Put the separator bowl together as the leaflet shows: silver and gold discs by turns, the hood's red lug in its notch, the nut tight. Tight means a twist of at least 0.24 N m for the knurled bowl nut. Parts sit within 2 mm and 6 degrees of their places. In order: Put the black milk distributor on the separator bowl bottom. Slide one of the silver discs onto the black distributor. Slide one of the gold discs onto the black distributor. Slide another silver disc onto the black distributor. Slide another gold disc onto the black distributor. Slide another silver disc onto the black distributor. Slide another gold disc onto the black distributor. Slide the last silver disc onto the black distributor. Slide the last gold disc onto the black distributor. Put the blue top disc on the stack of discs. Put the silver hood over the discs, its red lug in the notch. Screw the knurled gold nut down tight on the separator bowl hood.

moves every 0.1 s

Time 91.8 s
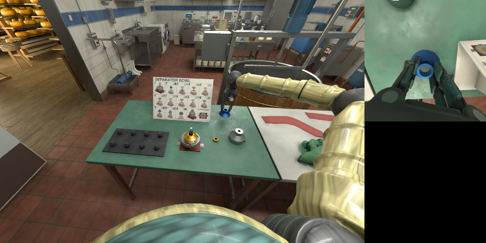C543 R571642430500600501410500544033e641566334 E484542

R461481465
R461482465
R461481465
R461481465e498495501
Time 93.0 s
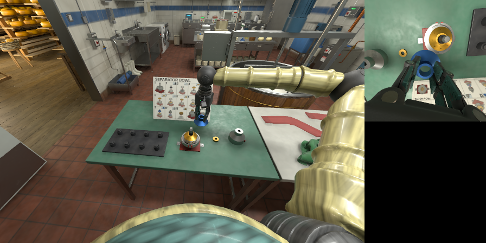C543 R521619384500600500410500544033e633553339 E484542

R461490465e480490515
R464496468e480493515
R475506478
R487511488
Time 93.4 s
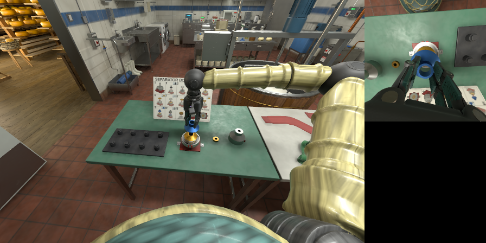C543 R508619373500600500410500544033e625550346 E484542

R495508496
hold
R499500500
hold
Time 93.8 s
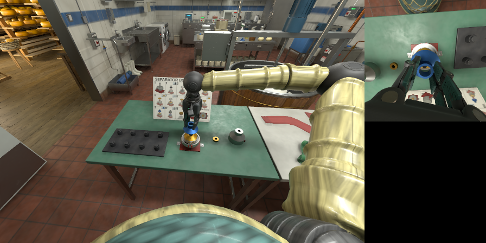C543 R507620372500600500410500544033e624550346 E484542

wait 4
R500500500
hold
hold
R500500499
hold
hold
R500505500
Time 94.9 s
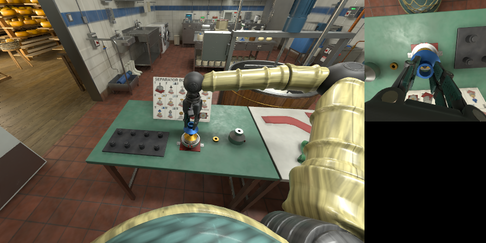C543 R508621372500600500410500544033e624550346 E484542

R500511499
R500517499
R500521499
R500519499
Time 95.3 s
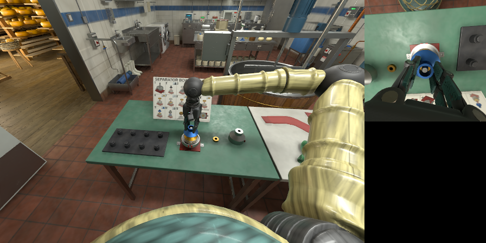C543 R508628372500600500410500544033e624553347 E484542

R500514499
R500511500
R499510500500500500525
hold
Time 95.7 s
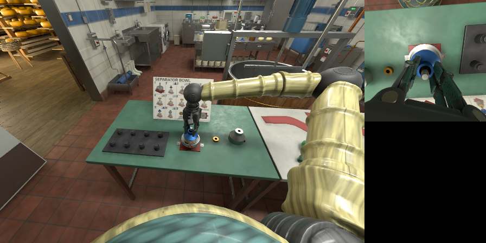C543 R508634372500600500410500544034e623555348 E484542

R500501499
hold
hold
hold
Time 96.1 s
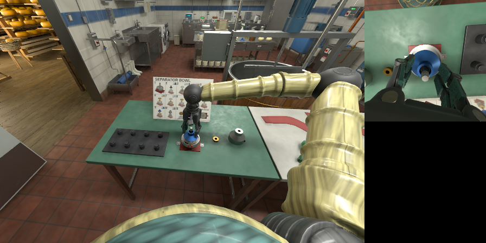C543 R508634372500600500410500544058e623555348 E484542

R499492500500497500500
R501482500501495500510
R509475502501493500500e511497491
R520473503500491500500
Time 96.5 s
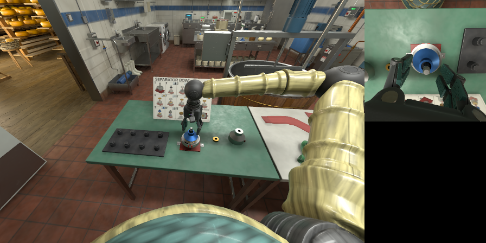C543 R510627373500600501407500537068e626554346 E484542

R534483505499490500500
R544495507500489500500
R548503508500486500500
R549506508500484499500
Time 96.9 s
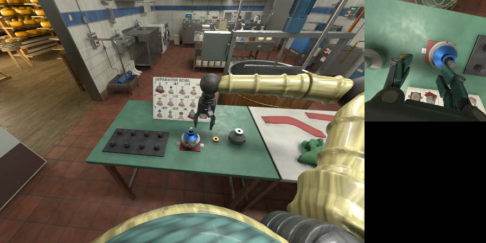C543 R527624375499600500402499520068e640557333 E484542

R551508508500485499500
R551508508500486499500
R551508507500486499500
R551508508500486499500
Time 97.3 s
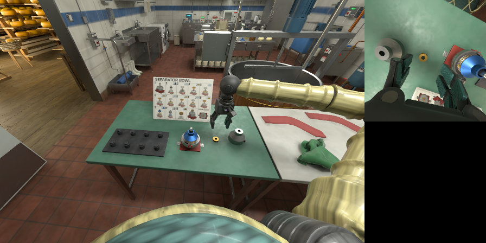C543 R550627379499600500400499497068e654565318 E484542

R551509508500486499500
R551509508500486499500
R549509508500486500500
R545510507500486500500
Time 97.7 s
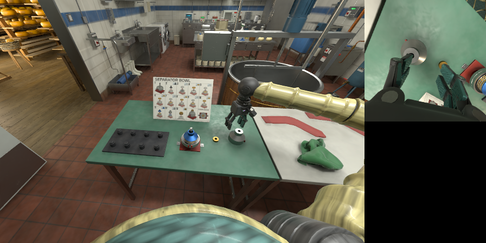C543 R573631382499600500403499475068e663573302 E484542

R531512505501489499500
R515512502501493499500
R504507501500497499500
R500502500
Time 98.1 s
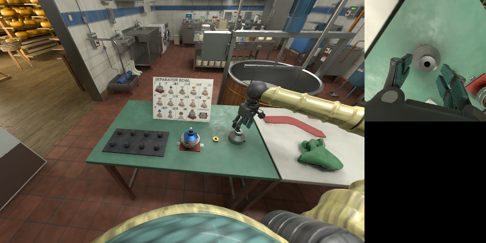C543 R582636383499600500407499464068e666576297 E484542

hold
hold
hold
hold
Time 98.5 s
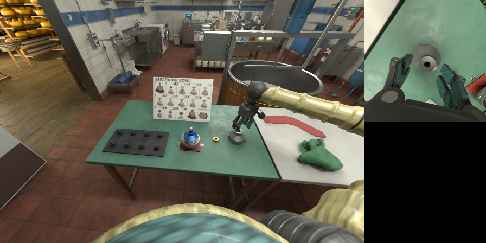C543 R582636383500600500407500464068e666576297 E484542

hold
hold
R499499500
hold
R499499500
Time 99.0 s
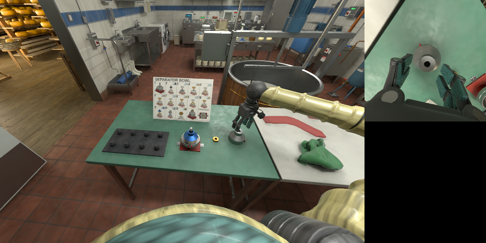C543 R582636383500600500407500464068e666576297 E484542

R499499500
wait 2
R498504498
R497509497
R497515497
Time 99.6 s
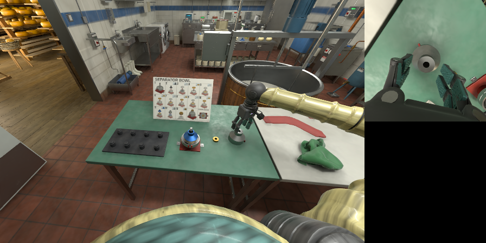C543 R582638383500600500407500464068e666576297 E484542

R498519497
R499517497
R499511498500500500466
R499506500
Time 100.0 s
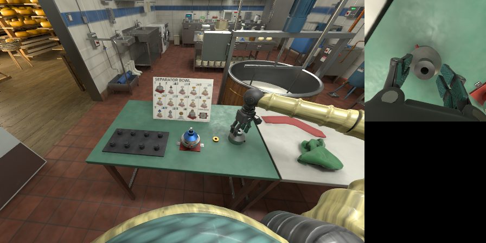C543 R581645382500600500407500464068e666577298 E484542

hold
hold
R500500499
hold
hold
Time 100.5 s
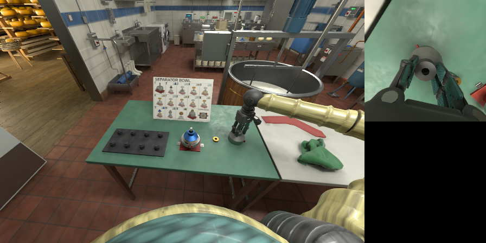C543 R581646382500600500407500464043e666577298 E484542

hold
hold
R499494499500502500500
R497489499500504500500
R489484499500507500500
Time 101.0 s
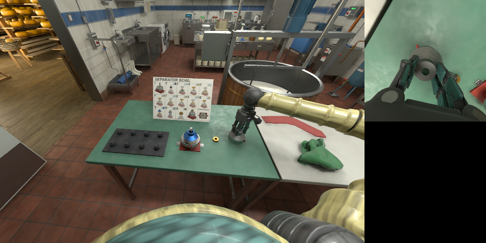C543 R580643382500600500405500468043e665577298 E484542

R479481497500511500500
R470478496500514500500e492492517
R465476495501516500500e489492521
R463476495500517500500
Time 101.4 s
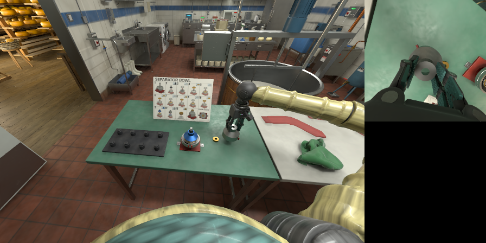C543 R567634380500600500400500491043e662573305 E484542

R462477494500517500500
R462477494500517500500
R461476495500517500500
R461476495500517500500
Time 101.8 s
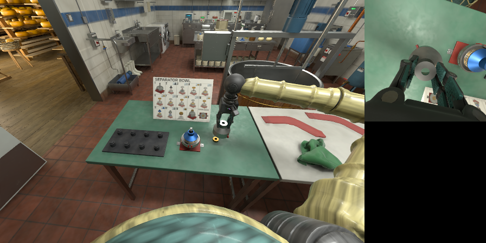C543 R550624378500600500401500517043e655566316 E484542

R462476494500517500500
R462476494500517501500
R462477494500517501500
R462478495500517500500
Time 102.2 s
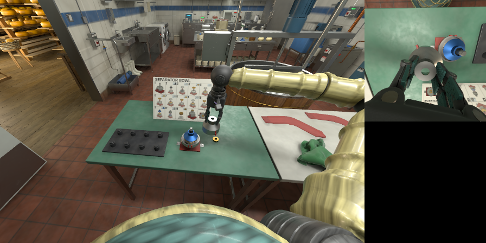C543 R534614376500600500409500542043e645557327 E484542

R462479495500517500500
R461483494500517500500e473483523
R460487494500517500500e472484523
R463493495500516500500e473486521
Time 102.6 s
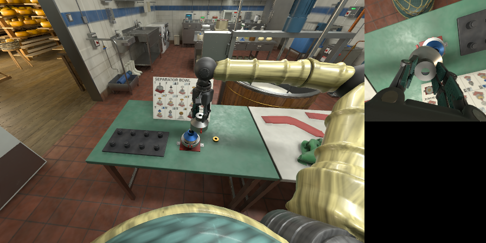C543 R516607373500600500424500565043e633548338 E484542

R468497495500514501500
R478502496500509501500
R486505498500506500500
R493508499500505500500
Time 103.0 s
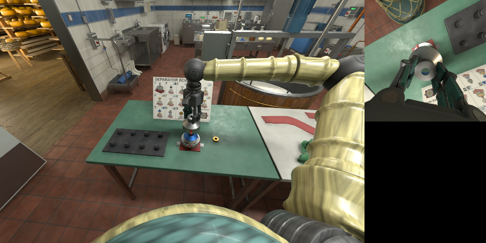C543 R507609372500600500433500574043e624545344 E484542

R498509499500505500500
R500506499
hold
hold
hold
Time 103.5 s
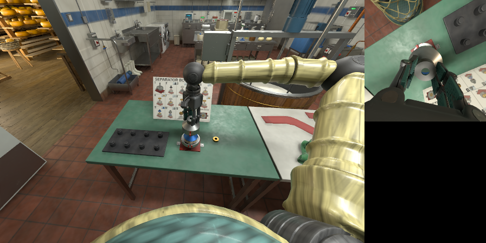C543 R507611372500600500436500577043e624545345 E484542

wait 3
R500499500
R500499499
R500499499
hold
hold
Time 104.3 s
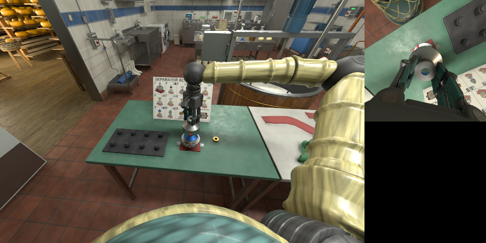C543 R508611372500600500436500577043e624545345 E484542

R500506500500499500500
R500514500
R500523499500498500500
R500528499500498501500
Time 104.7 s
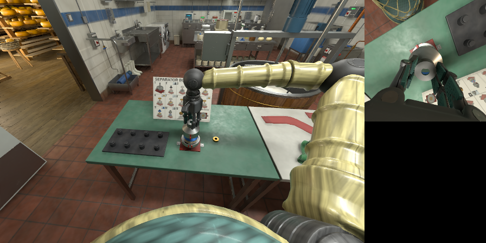C543 R508619372500600500434500575043e624548345 E484542

R500525499
R500516500500499500500
R500507499
R500502499
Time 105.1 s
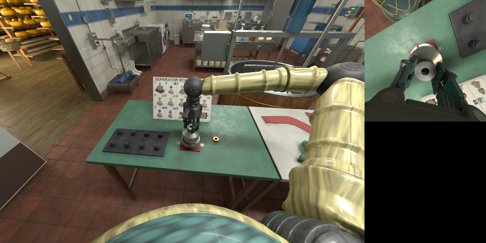C543 R508626372500600500433500575043e624551346 E484542

hold
hold
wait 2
R500501500
R500503500
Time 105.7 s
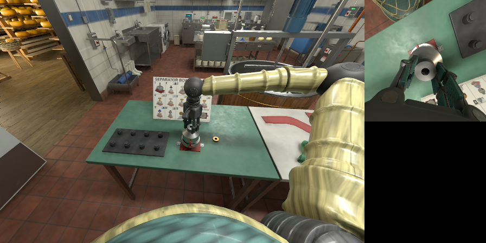C543 R508626372500600500433500575043e624551346 E484542

R500504500
R500503500
R499503499
R499504499
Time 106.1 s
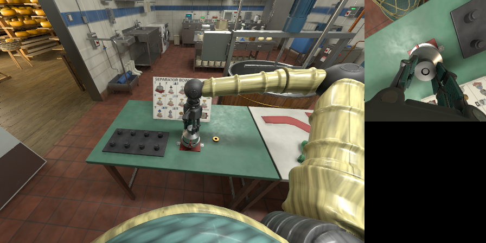C543 R508629372500600500433500575043e624552347 E484542

R499504500
R500504500e501506501
R500503500
R500503499
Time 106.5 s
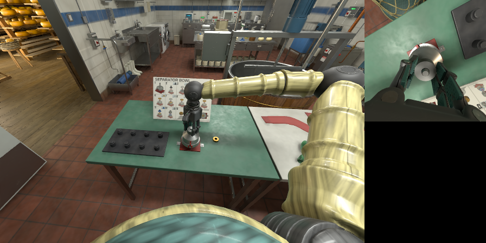C543 R508631372500600500433500575043e624554347 E484542

R499503499
R499503499
R500503500
R500502500
